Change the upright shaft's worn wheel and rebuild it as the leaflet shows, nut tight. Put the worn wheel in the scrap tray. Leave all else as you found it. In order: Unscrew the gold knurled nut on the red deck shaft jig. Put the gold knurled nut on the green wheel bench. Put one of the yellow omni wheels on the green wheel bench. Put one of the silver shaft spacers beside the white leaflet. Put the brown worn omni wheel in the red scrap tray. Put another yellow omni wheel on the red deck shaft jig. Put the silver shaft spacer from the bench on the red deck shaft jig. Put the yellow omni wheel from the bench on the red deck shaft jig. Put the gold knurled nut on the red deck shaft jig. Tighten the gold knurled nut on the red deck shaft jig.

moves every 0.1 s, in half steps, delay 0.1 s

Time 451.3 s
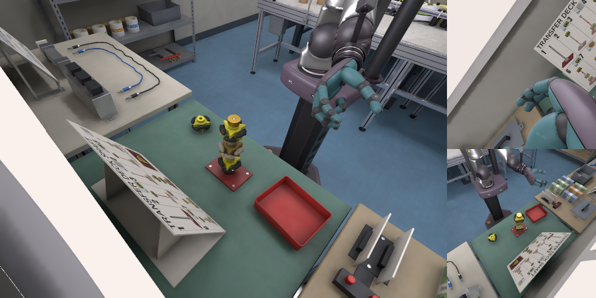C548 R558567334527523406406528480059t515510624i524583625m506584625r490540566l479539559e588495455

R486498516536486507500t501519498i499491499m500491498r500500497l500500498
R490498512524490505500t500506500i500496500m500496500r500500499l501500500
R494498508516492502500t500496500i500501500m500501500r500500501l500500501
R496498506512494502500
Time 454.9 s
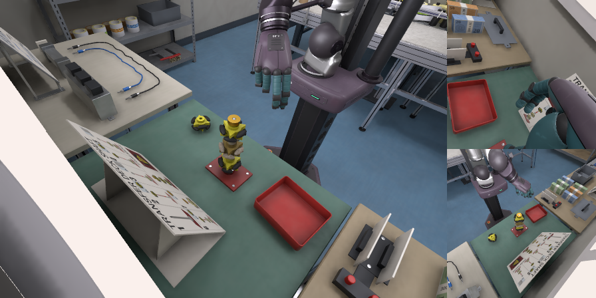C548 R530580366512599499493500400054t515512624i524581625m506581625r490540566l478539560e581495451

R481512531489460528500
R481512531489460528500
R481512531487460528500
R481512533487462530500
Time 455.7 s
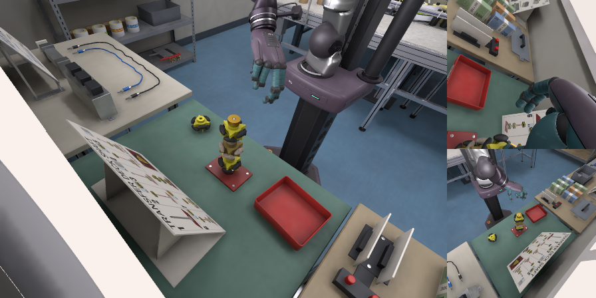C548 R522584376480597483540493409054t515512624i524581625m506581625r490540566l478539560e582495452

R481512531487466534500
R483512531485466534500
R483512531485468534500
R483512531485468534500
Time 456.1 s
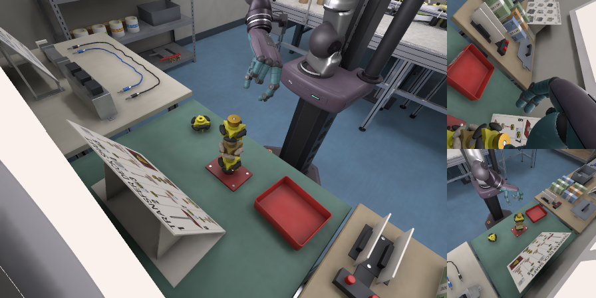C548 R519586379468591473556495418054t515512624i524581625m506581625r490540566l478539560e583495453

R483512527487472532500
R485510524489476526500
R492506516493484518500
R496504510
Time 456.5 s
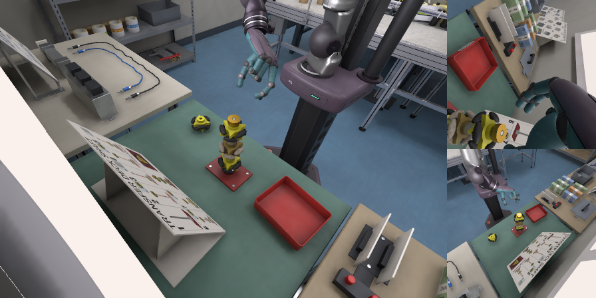C548 R516588383458582460570500428054t515512624i524581625m506581625r490540566l478539560e582495453

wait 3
R500498502
hold
R500498504
hold
R500498504
hold
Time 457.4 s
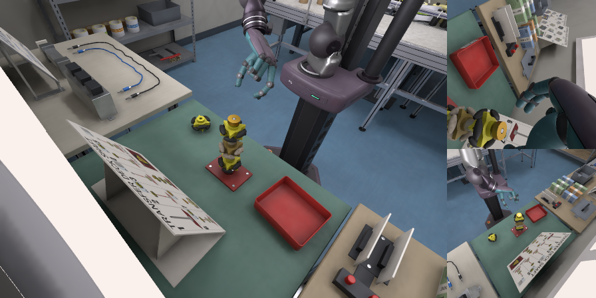C548 R516588384458581459571501429054t515512624i524581625m506581625r490540566l478539560e582495453

hold
R496502496504500494500
R492506488512500488500
R485514476521500479500
R481518467527500473500
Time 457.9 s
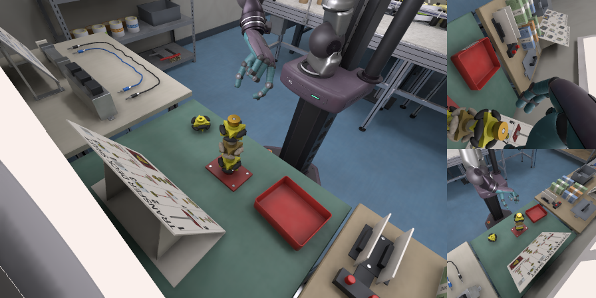C548 R515589382462585463571501429054t515512624i524581625m506581625r490540566l478539560e578496452

R475520463531500467500e405518479
R475522461531500467500
R473522461533500465500
R473524461533500467500
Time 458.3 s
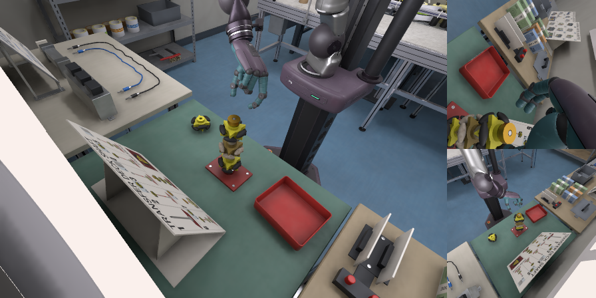C548 R511593376479596479571500429054t515512624i524581625m506581625r490540566l478539560e562499448

R475528461533500467500
R475534463531500469500
R483542473523500477500
R490548484514500484500
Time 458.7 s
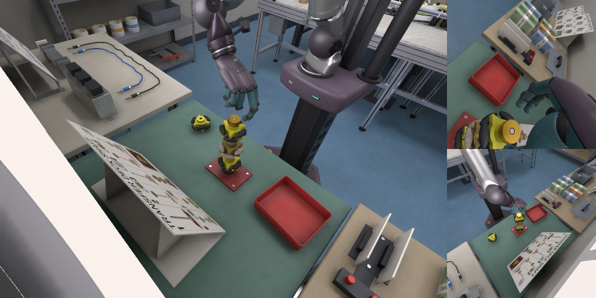C548 R508598371497600497571500430054t515512624i524581625m506581625r490540566l478539560e547506439

R498538494
hold
R500506502
hold
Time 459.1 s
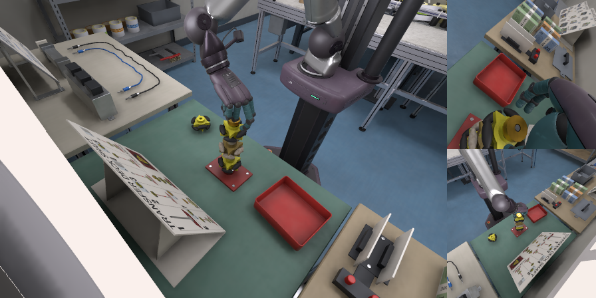C548 R507603370500600500571500430054t515512624i524581625m506581625r490540566l478539560e543509437

hold
R500500502500514500500
R500500504500532500500
R500500504500570502500
R500498504500604502500
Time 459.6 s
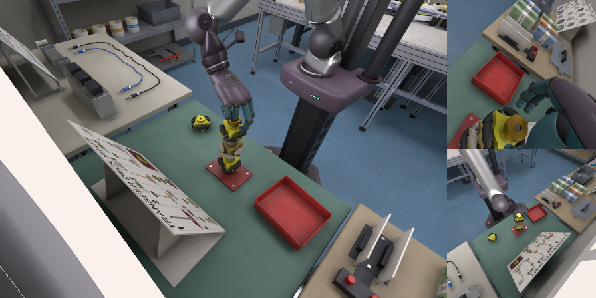C548 R507604370500600500564500423054t515512624i524581625m506581625r490540566l478539560e546507438

R500498504500630500500
R500498504500638500500
R500498504500628500500
R502498502500614502500
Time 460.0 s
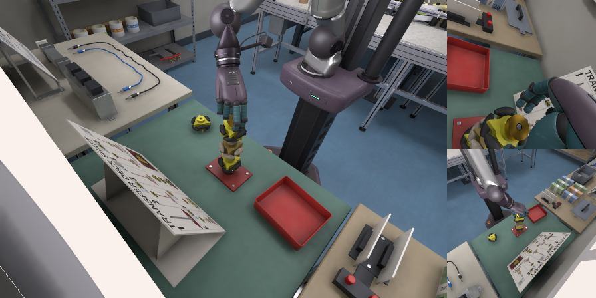C548 R507604370500600501509501400054t515512624i524581625m506581625r490540566l478539560e558501441

R502498504500602502500
R500498502498588502500
R500496502498574502500
R500496500498564502500
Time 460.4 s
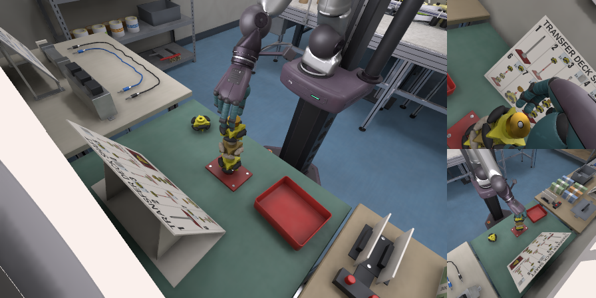C548 R507604371501600501445501416054t515512624i524581625m506581625r490540566l478539560e573497440

R502498500500560502500
R502498500500562502500e557504454
R502498500500564502500
R500496502500568502500e556510446
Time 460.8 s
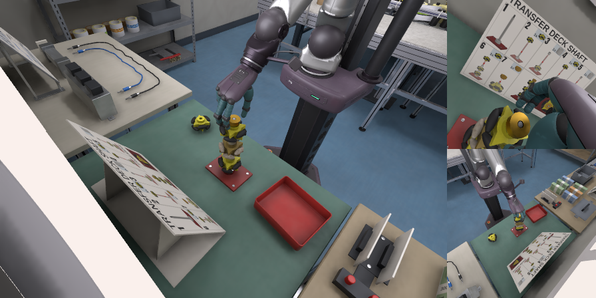C548 R507604370501600500420501440054t515512624i524581625m506581625r490540566l478539560e582498433

R498496502500570502500
R498496502500576502500
R498498502500598502500
R500498502500620502500
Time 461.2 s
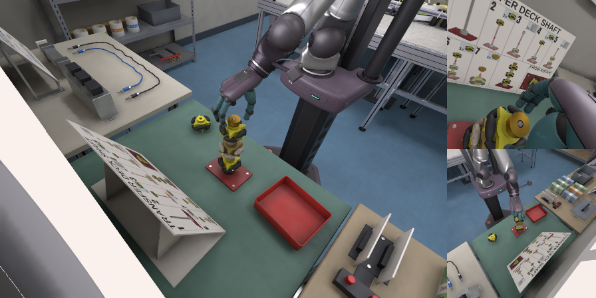C548 R507604370501600500404501471054t515512624i524581625m506581625r490540566l478539560e588500426

R500498502500636502500
R502498502500642502500
R502498502500644500500
R504500502500646498500
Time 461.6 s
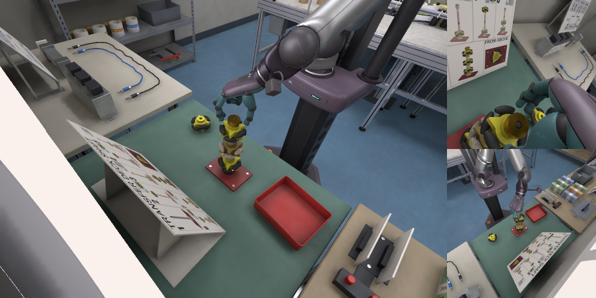C548 R507603370499600500413499549054t515512624i524581625m506581625r490540566l478539560e599513401

R504502502500646498500
R504504502500646496500
R504504502498644496500
R502504502498634496500
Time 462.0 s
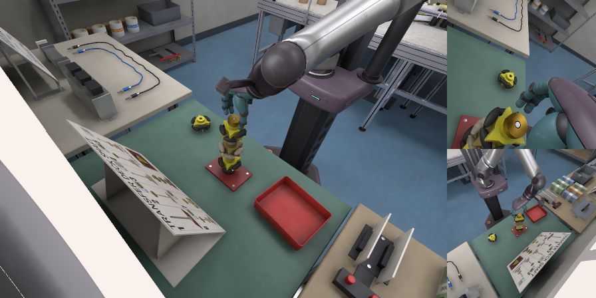C548 R507603370498600500466499594054t515512624i524581625m506581625r490540566l478539560e593524388

R502502502498594496500
R502502502500552496500
hold
hold
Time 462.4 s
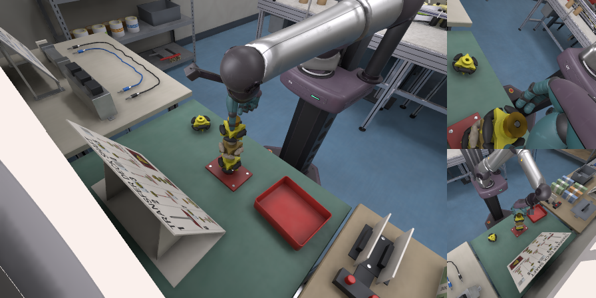C548 R507603370499600501525500597054t515512624i524581625m506581625r490540566l478539560e580533382

hold
hold
hold
R498502506498500498500t500506500i500495500m500495500
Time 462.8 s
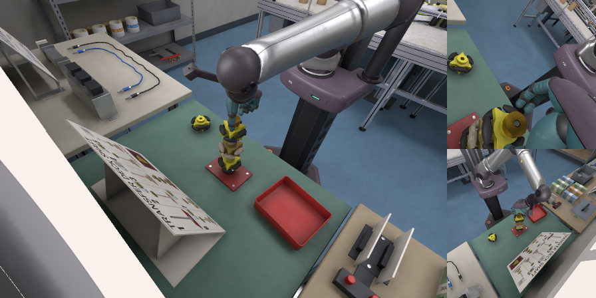C548 R507603370500600501527499596054t515512624i524581625m506581625r490540566l478539560e579533382

R494504506
Ri500495500m500495500
R496502504498500500500t500504500i500495500m500496500
R500500504t500504500i500495500m500496500
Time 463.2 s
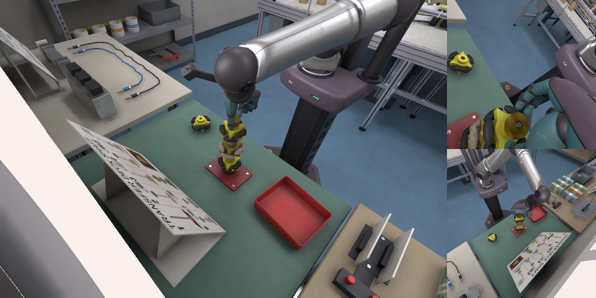C548 R507604371500600500528500596043t515518624i524576625m506576625r490540566l478539560e578534382

Ri500495500m500496500
Rt500504500i500495500m500496500
Rt500504500i500495500m500496500
Rt500504500i500495500m500496500
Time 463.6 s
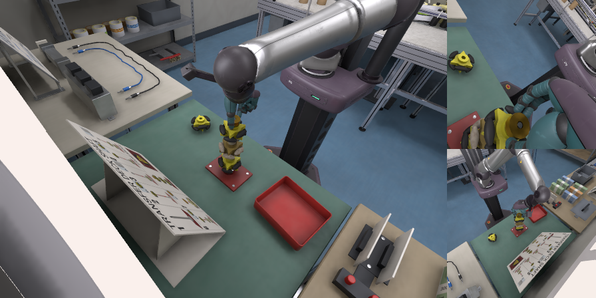C548 R507604371500600499528500596034t515521624i524570625m506571625r490540566l478539560e579533382

Rt500499500i500499500m500496500
Ri500501500m500498500
Rt501514497i499493498m500495498r500500499l501500499
Rt502527492i498486496m500489495r500500497l501500497
Rt502526492m500489495
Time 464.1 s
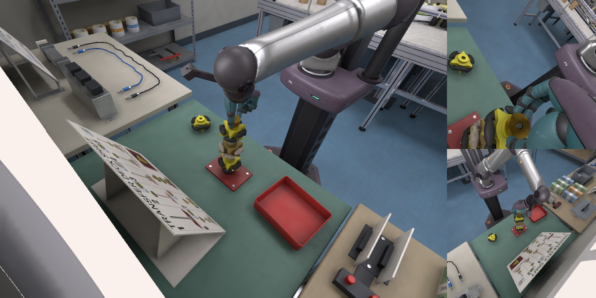C548 R507604371500600499527500596027t515525624i524567625m506567625r490540565l479540559e579533382

Rt502525492i498487496m500488495r500500497l501500497
Rm499488496r500500497l501500498
Rl500500498
Rr500500497l500500498
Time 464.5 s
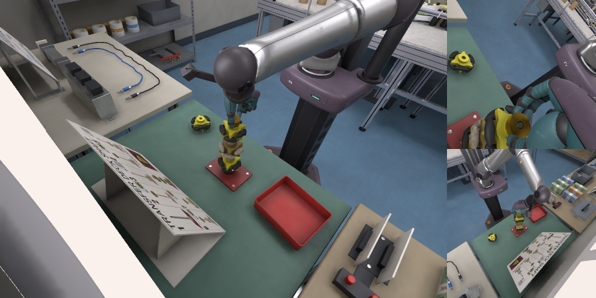C548 R506604371500600499527500596026t515525624i524566625m506567625r490540561l479540555e579533382

R502500502500498500500t502528491i498485496m500487495l500500498
R502500502500492500500t503531489i498483495m500485494r500501497l500501498
R502500502500482500500t503535486i498482494m500483493r500501497l500501498
R502498502500472500500l500501498
R500498502500456500500r500501498
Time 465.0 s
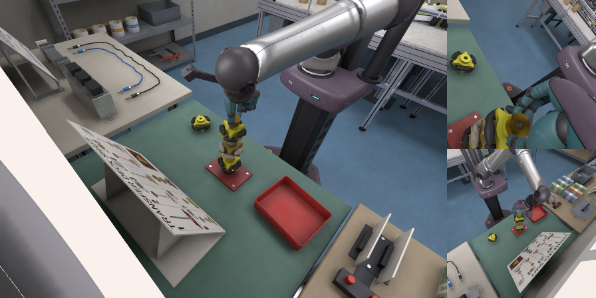C548 R507604371500600500522500598025t517526624i524566625m506567625r490541558l478541552e580533382

R500498502500438500500l500501499
R500498504498414500500
R500498504498388502500t497533487m500485494r499502499
R498498504498370502500
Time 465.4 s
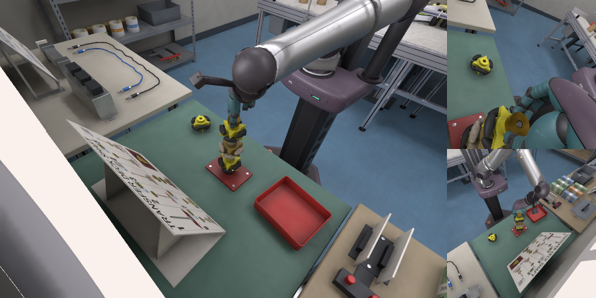C548 R507604371501600499486501599024t523527624i524566625m505565624r490542556l478542551e589526387

R498498502500360502500t493533486m500487494
R498498502500356502500
R500498504500356502500
R502498506500356502500
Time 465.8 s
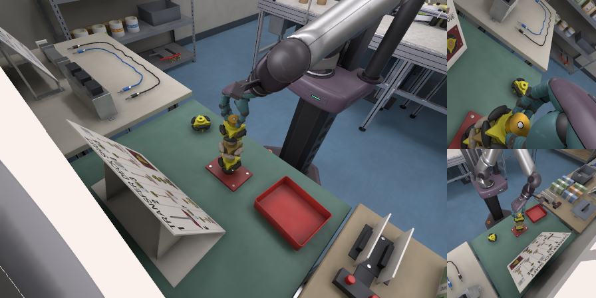C548 R506604370501600499427501568024t517526624i524565625m505566625r490543556l478542551e596516398

R502500506500356502500
R502500506498368502500
R502500508498392502500
R500500508498414502500
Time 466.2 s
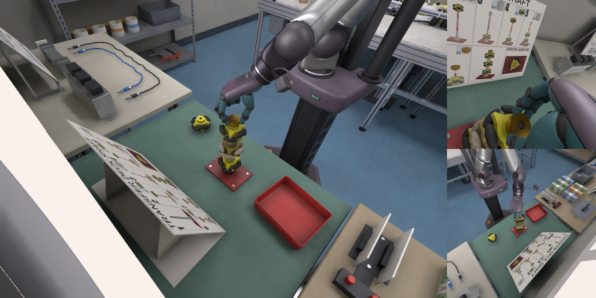C548 R507604370501600500401501486024t517526624i524565625m505566625r490543556l478542551e590501423

R500500508498428502500t498534487m500484494
R500500508498434500500e442486564
R498500508498440500500e446492554
R498500508500444500500e449496546
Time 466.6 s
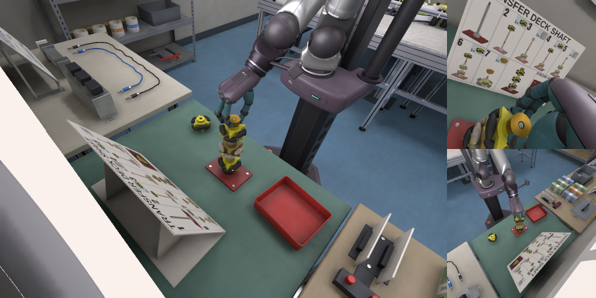C548 R507604370501600500416500446025t515526624i524565625m505567625r490543556l478542551e580498434

R496500508500448500500e449498544
R496500508498448500500
R496500508498448498500
R496500508498438498500
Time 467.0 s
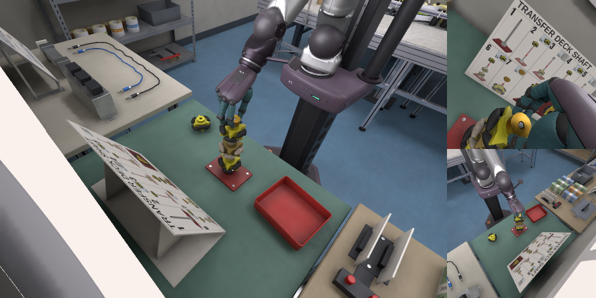C548 R507604370500600500436500423025t515526624i525565625m505567625r490543556l478542551e572498441

R496500506498422498500
R496498506498408498500
R496498506496390498500
R494498504496376498500
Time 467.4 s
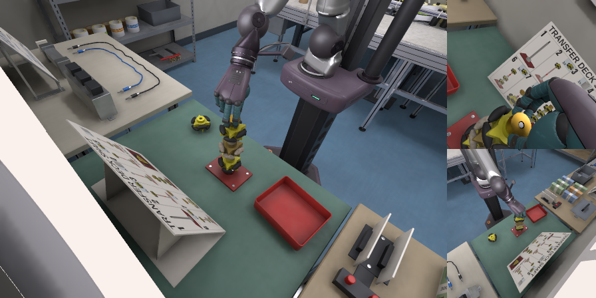C548 R507604370499600501476501403024t515527624i525565625m506567625r490543556l478542551e561500445

R494498504496364498500
R494498504498358498500e385558478
R494498502498358498500
R494498502500356498500
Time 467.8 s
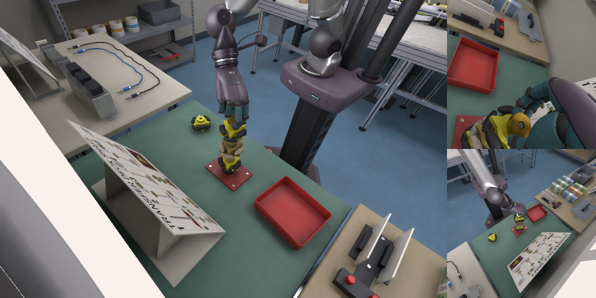C548 R507604371499600500540500408025t514526624i525565625m506567625r490543556l478542551e548505445

R496498502500356498500
R496498500500356498500
R496498500500358498500t501533486m500483492
R498498500502362498500
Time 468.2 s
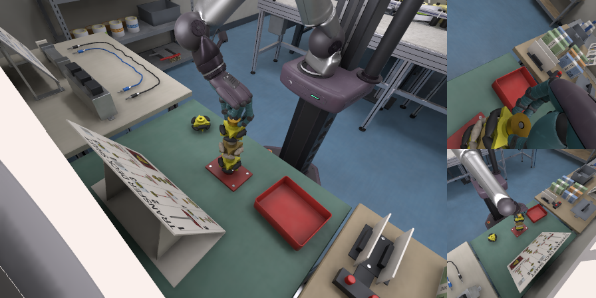C548 R507604371499600499594500467025t514526624i525565625m506567625r490543556l478542551e533516437

R498498498502398498500
R500498498502442498500
hold
hold
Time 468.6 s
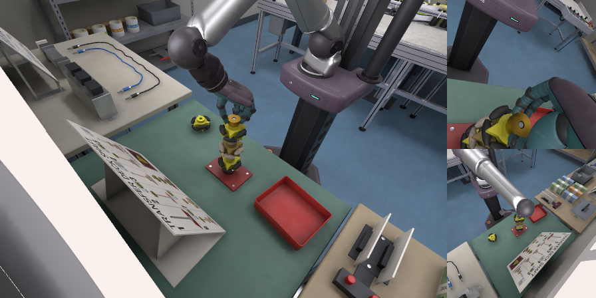C548 R506604371500600499596500530024t515527624i525565625m506568625r490543556l478542551e528524428

hold
R502498500500500500500t502532487
hold
hold
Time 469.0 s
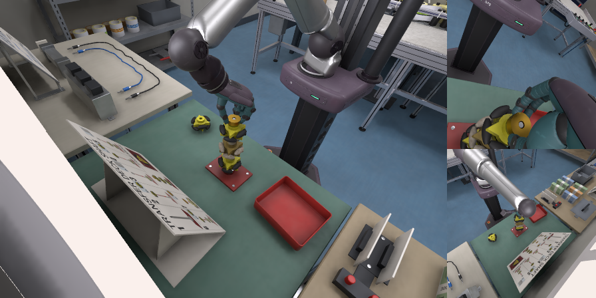C548 R506604371500600499595500531025t515527624i525565625m506568625r490543556l478542551e528524427

Rt501519494i498490497m500490496
Rt500502500i500499500m500499500
R502498500500504500500t500498500i500502500m500502500
R502498500500514498500t499497500i500504500m500504500
R502500500500550498500t499491500i500509500m500509500r500499502l500499501
R502500502500592498500t499491500i499510500m500509500r500498504l501498503
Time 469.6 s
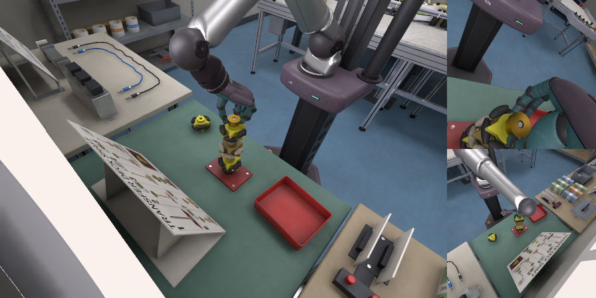C548 R506604371500600499595500530030t515524624i525568625m506570625r490543556l478542551e528524428

R500498504500624498500t500494500m500503500r501497505l501497504e530450559
R500496506500640498500t500499500i499502500r500499506l501499505
R500496504500646498500
R498496504500646498500r500500504l500500502
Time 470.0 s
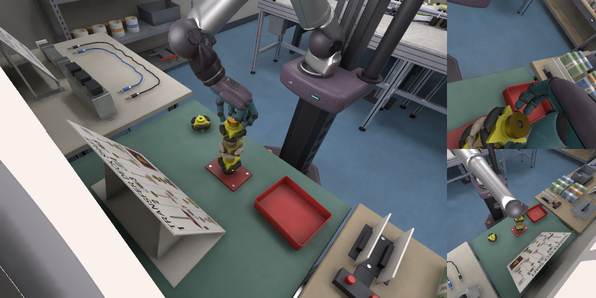C548 R507604370500600499596500473046t515516624i524578625m506577625r490540561l479539555e532518435

R498496504500646498500r500500502l500500502
R498498504500646498500r500500502
R500498504498646498500l500500502
R500498504498644500500
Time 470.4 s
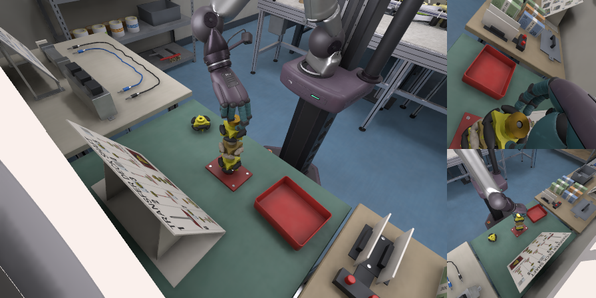C548 R507604370500600500547500412045t515517624i524577625m506576625r490540565l478539558e546506444

R500498506498630500500
R500498504500614500500
R500498504500602500500
R500498502500588500500
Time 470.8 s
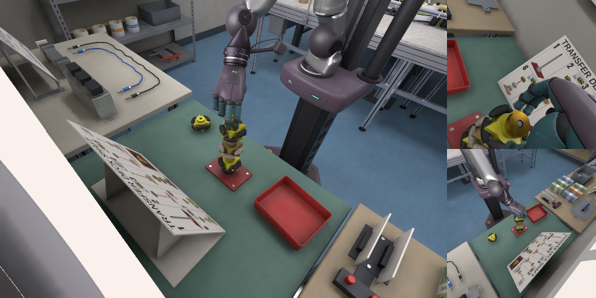C548 R506604371501600501467501406045t515517624i524577625m506576625r490541566l478539560e565498444

R500496502498576502500
R500496502498566502500
R500496500498560502500e555500462
R502498502500560500500
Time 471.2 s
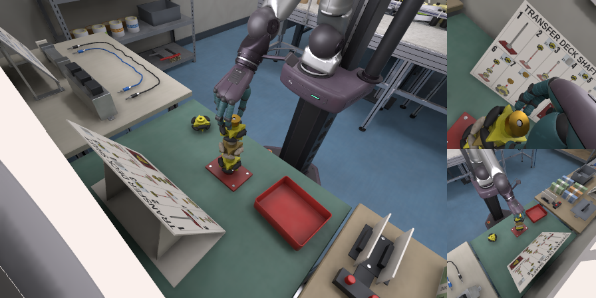C548 R506604371501600500434500425045t515517624i524577625m506576625r490541566l478539560e573497440

R500498502500562500500e549506455
R500498502500566500500
R498496502500568502500
R498496502500572502500
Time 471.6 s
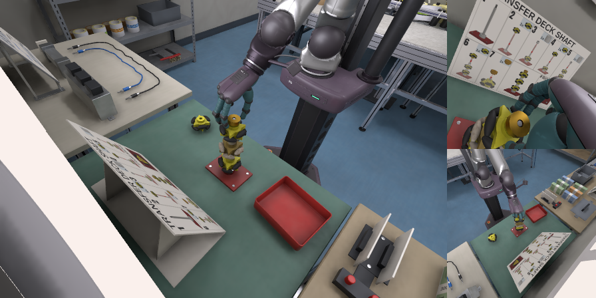C548 R507604371501600500412501452045t515517624i524577625m506576625r490541566l478539560e581498433

R500496502500592500500e550526422
R500496502500614500500
R500498502502632500500
R502498502502642500500
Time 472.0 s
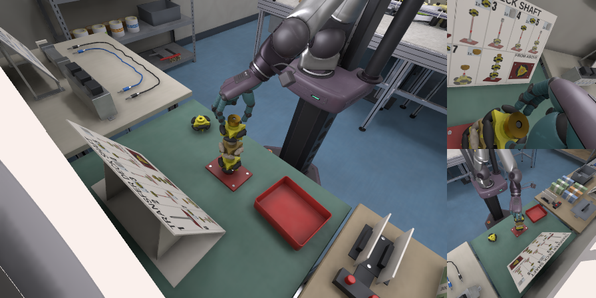C548 R506604371501600499400501498045t515517624i524577625m506576625r490541566l478539560e590501421

R502500502502644500500
R504502502502644498500
R504502502500644498500
R504504502500644496500
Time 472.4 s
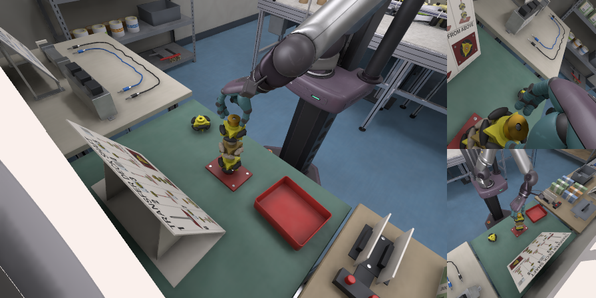C548 R506603371499600499429500570045t515517624i524577625m506576625r490541566l478539560e593513401

R504502502500644496500
R504504500500640496500
R502502500500604496500
R502502502
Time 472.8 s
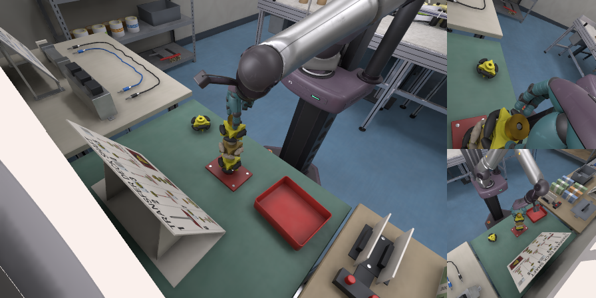C548 R506604371498600500511500599045t515517624i524577625m506576625r490541566l478539560e579529385

hold
hold
R500502502498502498500
R500500502
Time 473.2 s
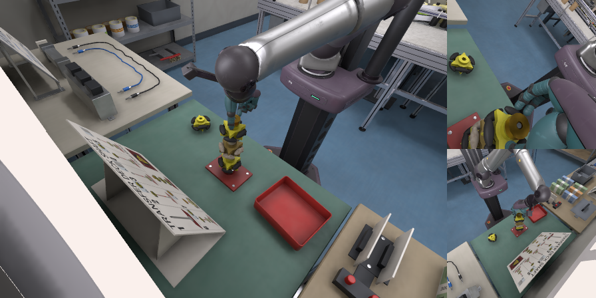C548 R507604371500600500527500596045t515517624i524577625m506576625r490541566l478539560e576530385

hold
Rt500505500i500495500m500496500
hold
R500500504500498498500i500495500m500496500
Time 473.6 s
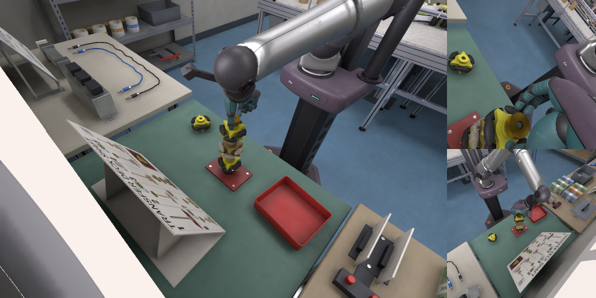C548 R507604371500600500528500596040t515519624i524574625m506574625r490541566l478539560e576530385

Rt500504500i500495500m500496500
R500500504500496500500i500495500m500496500
R500500504500496500500t500499500i500494500m500496500
Ri500494500m500496500
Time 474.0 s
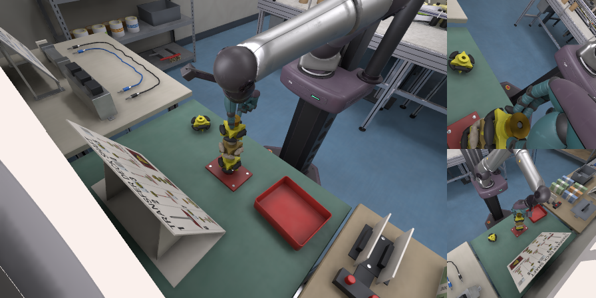C548 R507604371501600500527500596032t515522624i524569625m506570625r490541566l478539560e576530385

R500498502500496500500i500499500m500496500
R500498502m500496500
R500498500498496500500t501506499i499495499m500498499
R500498502498476500500t502519496i498489497m500493497r500500498l501500498
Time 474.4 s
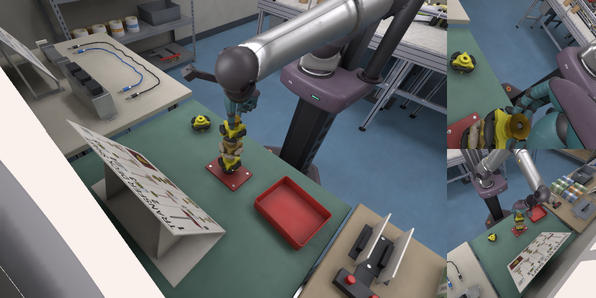C548 R507604371501600500524500597031t515520624i524567626m506567625r490541566l478539560e576530385

R500498502498436500500t502527493i498485495m500489495r500500497
R500498502498394502500t502528492i498484495m500487495l501501497
R502498504500370502500t503529490i497483494m499486494r500500497
R502498502500360502500t503531489i497482494m499485494r500500497l501500498
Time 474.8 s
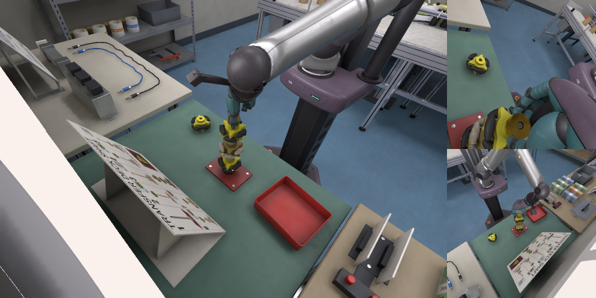C548 R506604371501600499497501600027t515524624i525564625m507566625r490541563l479539557e582526388

R502498502500356502500i497483494l500500498
R502498504500356502500r500500497l500500498
R502498504500356502500l500500498
R502498504500356502500
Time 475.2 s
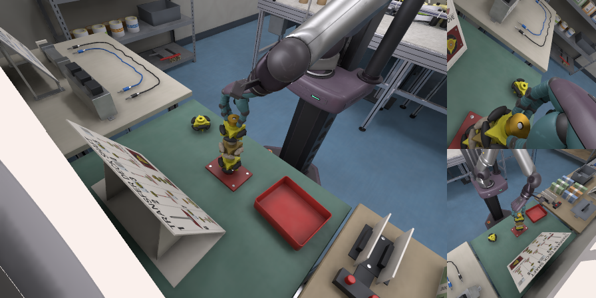C548 R506604371501600499420501560026t516524624i524564625m506565625r490540560l479540554e593509406

R502498504500356502500r500501497l500501498
R502498504498366502500
R502498506498390502500
R502498506498412502500r500501499l500501499
